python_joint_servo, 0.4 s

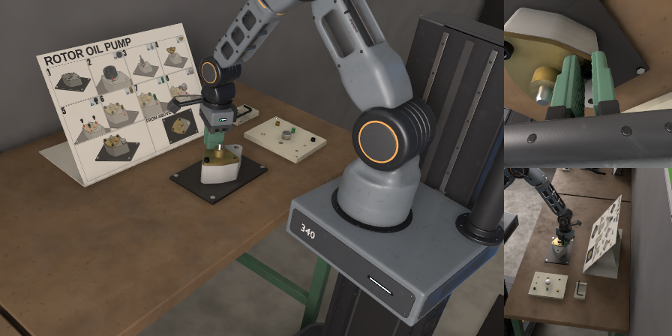R joints 84 38 110 0 32 -64, 104 -431 79, 1 -1 -100, -36 -93 1, 12. Torso joints 591. Base. Camera 832 405 737, -61 -58 -55, -74 67 11
arm.servo_j([1.470, 0.658, 1.916, 0.008, 0.560, -1.111])
arm.gripper.move(0.012)
torso.move(0.591)
base.move(0.000, 0.000, 0.000)

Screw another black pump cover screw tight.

arm.servo_j([1.470, 0.659, 1.915, 0.007, 0.560, -0.195])
arm.gripper.move(0.000)
